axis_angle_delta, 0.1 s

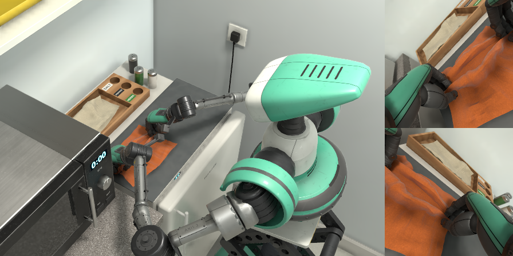R 521 -79 870, 4 0 -100, 100 -3 4, 0, tips 21 43 124, 21 58 127, 4 57 126, -13 55 121, -28 59 111. L 541 106 869, 4 -2 -100, -95 31 -4, 0, tips 23 -42 124, 21 -57 126, 4 -55 125, -12 -55 121, -27 -57 110. Base. Camera -111 995 2211, 29 -63 -72, -89 -46 5

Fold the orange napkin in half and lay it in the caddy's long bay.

right position: -0.1 0.0 0.3; rotation: -0.04 1.00 0.03 0.2; thumb: 0.0 0.1 0.0; index: -0.1 -0.4 -0.1; middle: 0.0 -0.2 -0.1; ring: 0.0 0.0 0.0; little: 0.1 -0.2 -0.1
left position: 0.0 0.1 0.5; rotation: 0.85 0.53 0.07 0.1; thumb: 0.0 -0.2 -0.1; index: 0.0 0.2 -0.1; middle: 0.0 0.0 0.0; ring: 0.0 0.0 0.0; little: 0.0 -0.1 0.0
base: 0.0 0.0 0.0
